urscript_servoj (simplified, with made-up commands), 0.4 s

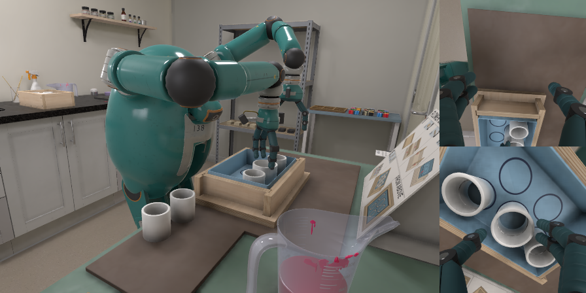R joints 88 45 -68 112 88 -92 -46, 389 -60 959, 1 1 -100, -65 76 0, 75, tips 0 -49 145, 12 43 147, -12 43 147. L joints 133 73 -124 123 -67 62 60, 371 218 1011, 0 -1 -100, 100 0 0, 110, tips 0 64 146, 12 -63 147, -12 -63 147. Torso joints 480. Base. Camera 631 -789 1214, -46 84 -28, 88 48 3
right: servoj([1.5356, 0.7809, -1.1875, 1.9554, 1.5445, -1.5994, -0.7954])
right: rq_move(104)
right: set_thumb([0.000, -0.049, 0.145])
right: set_index([0.012, 0.043, 0.147])
right: set_middle([-0.012, 0.043, 0.147])
left: servoj([2.3280, 1.2730, -2.1584, 2.1536, -1.1690, 1.0772, 1.0450])
left: rq_move(33)
left: set_thumb([0.000, 0.064, 0.146])
left: set_index([0.012, -0.063, 0.147])
left: set_middle([-0.012, -0.063, 0.147])
set_torso([0.480])
set_base([0.000, 0.000, 0.0000])

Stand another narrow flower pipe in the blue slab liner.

right: servoj([1.4999, 1.0134, -1.1271, 2.1531, 1.6295, -1.6043, -0.7246])
right: rq_move(98)
right: set_thumb([0.000, -0.048, 0.145])
right: set_index([0.012, 0.047, 0.147])
right: set_middle([-0.012, 0.047, 0.147])
left: servoj([2.3223, 1.2702, -2.1597, 2.1512, -1.1692, 1.0742, 1.0432])
left: rq_move(32)
left: set_thumb([0.000, 0.064, 0.145])
